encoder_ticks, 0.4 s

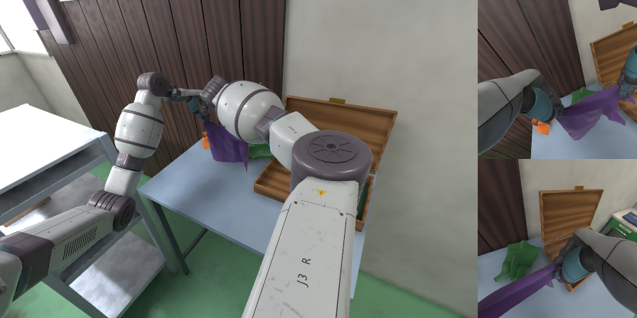R joints 116 -1 -91 64 -122 89 -59, 888 201 1081, 16 28 -95, 64 -76 -11, 0, tips 21 47 154, 30 63 155, 6 60 153. L joints 70 26 2 87 36 -88 4, 882 394 1119, 17 -22 -96, -98 1 -18, 0, tips 20 -52 153, 30 -61 155, 4 -58 153. Torso joints 476. Base. Camera 239 -205 1554, 65 45 -61, 52 -85 -8
3363,2038,1009,2772,661,3063,1381,0,21,47,154,30,63,155,6,60,153,2849,2345,2074,3041,2462,1043,2091,0,20,-52,153,30,-61,155,4,-58,153,476,0,0,2048

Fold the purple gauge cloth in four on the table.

3361,2033,1007,2758,657,3055,1379,0,25,85,137,28,37,143,7,52,149,2856,2345,2070,3029,2460,1049,2087,0,26,-88,136,28,-37,143,7,-49,148,476,0,0,2048
